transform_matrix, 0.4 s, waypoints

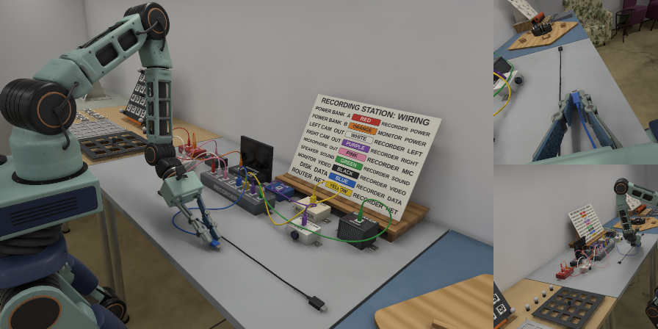R 329 -184 28, 4 -83 -56, -100 -5 0, 16. Base. Camera -103 -822 533, 61 70 -37, 76 -64 3
matrix: 0.033 -0.999 0.043 0.329 -0.560 -0.054 -0.827 -0.184 0.828 0.003 -0.561 0.028; gripper: 0.016
base: 0.000 0.000 0.000

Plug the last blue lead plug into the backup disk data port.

matrix: 0.034 -0.999 0.023 0.370 -0.740 -0.040 -0.671 -0.178 0.671 0.006 -0.741 0.121; gripper: 0.000
